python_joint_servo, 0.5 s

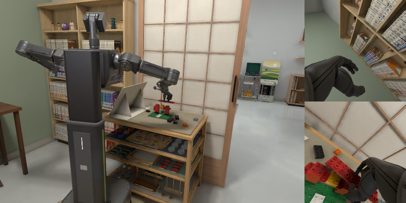R joints 34 72 -56 101 33 -56 71, 500 -427 136, 0 -1 -100, 89 -46 0, 17, tips 14 18 91, 15 57 92, 5 38 52, -8 35 47, -18 35 43. L joints 38 108 -69 117 -15 -54 124, 440 600 346, 54 45 -71, -54 -45 -71, 41, tips 13 -12 104, 20 -66 105, 5 -66 105, -8 -33 55, -18 -33 50. Torso joints 772. Base. Camera -1158 -622 578, 95 19 -25, 20 -98 3
right.servo_j([0.586, 1.252, -0.979, 1.763, 0.584, -0.972, 1.239])
right.gripper.move(0.017)
right.move_thumb(0.014, 0.018, 0.091)
right.move_index(0.015, 0.057, 0.092)
right.move_middle(0.005, 0.038, 0.052)
right.move_ring(-0.008, 0.035, 0.047)
right.move_little(-0.018, 0.035, 0.043)
left.servo_j([0.659, 1.884, -1.196, 2.049, -0.260, -0.946, 2.168])
left.gripper.move(0.041)
left.move_thumb(0.013, -0.012, 0.104)
left.move_index(0.020, -0.066, 0.105)
left.move_middle(0.005, -0.066, 0.105)
left.move_ring(-0.008, -0.033, 0.055)
left.move_little(-0.018, -0.033, 0.050)
torso.move(0.772)
base.move(0.000, 0.000, 0.000)

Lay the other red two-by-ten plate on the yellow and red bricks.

right.servo_j([0.614, 1.203, -1.065, 1.738, 0.577, -0.829, 1.097])
right.gripper.move(0.002)
right.move_thumb(0.014, 0.028, 0.088)
right.move_index(0.017, 0.045, 0.086)
right.move_ring(-0.008, 0.034, 0.048)
left.servo_j([0.660, 1.885, -1.197, 2.050, -0.260, -0.946, 2.169])
left.move_little(-0.017, -0.032, 0.050)
